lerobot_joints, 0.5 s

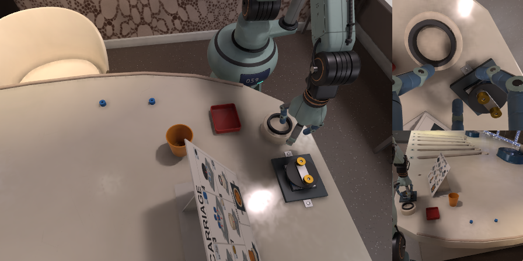R joints 11 21 98 1 55 -26, 483 -95 100, 0 0 -100, 97 25 0, 64, tips 0 -46 147, 33 19 147, -32 19 147. Torso joints 302. Base. Camera 778 -492 723, -51 16 -84, 29 96 1
{"j1.pos": 11.2, "j2.pos": 20.9, "j3.pos": 98.0, "j4.pos": 1.3, "j5.pos": 55.3, "j6.pos": -26.3, "grip.pos": 45, "thumb_x.pos": 0.0, "thumb_y.pos": -45.5, "thumb_z.pos": 146.7, "index_x.pos": 32.5, "index_y.pos": 18.8, "index_z.pos": 146.6, "middle_x.pos": -32.4, "middle_y.pos": 18.7, "middle_z.pos": 146.7, "t1.pos": 302.0, "forward.pos": 0.0, "left.pos": 0.0, "turn_left.pos": 0.0}

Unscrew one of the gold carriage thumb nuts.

{"j1.pos": 10.7, "j2.pos": 26.5, "j3.pos": 88.2, "j4.pos": 1.3, "j5.pos": 59.3, "j6.pos": -6.0, "grip.pos": 24, "thumb_x.pos": 0.0, "thumb_y.pos": -30.1, "thumb_z.pos": 145.8, "index_x.pos": 18.7, "index_y.pos": 11.1, "index_z.pos": 144.7, "middle_x.pos": -18.7, "middle_y.pos": 10.2, "middle_z.pos": 144.7, "t1.pos": 302.0, "forward.pos": 0.1, "left.pos": 0.0, "turn_left.pos": 0.0}
